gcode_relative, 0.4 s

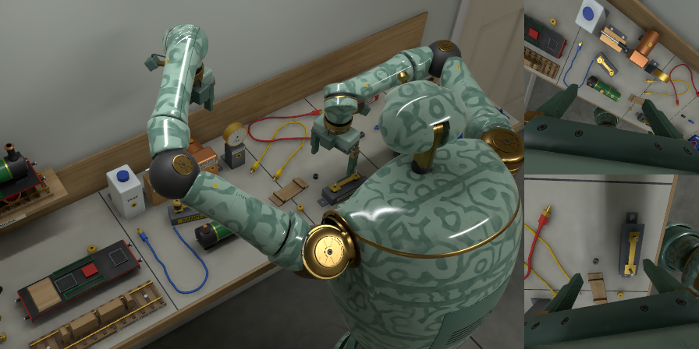R 397 -54 97, 0 -1 -100, -96 -28 1, 103. L 505 284 317, 0 0 -100, 35 -94 0, 110. Base. Camera -502 758 1380, 55 -37 -75, -53 -85 2

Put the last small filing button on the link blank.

T1 G91 G1 X31.6 Y12.2 Z-11.2 A0.4 B-0.1 C48.1 S102.7
